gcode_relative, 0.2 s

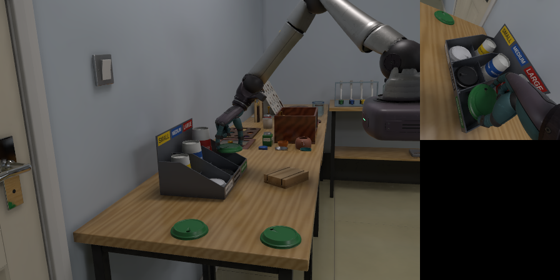R 590 -98 105, 0 0 -100, 73 68 0, 50, tips 15 2 124, 15 91 125, 6 44 67, -10 42 59, -22 41 54. Base. Camera 229 1168 427, 31 -92 -22, -95 -31 -5

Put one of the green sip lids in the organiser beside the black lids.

G91 G1 X0.3 Y-0.1 Z-25.3 A0.0 B0.0 C0.0 S35.4
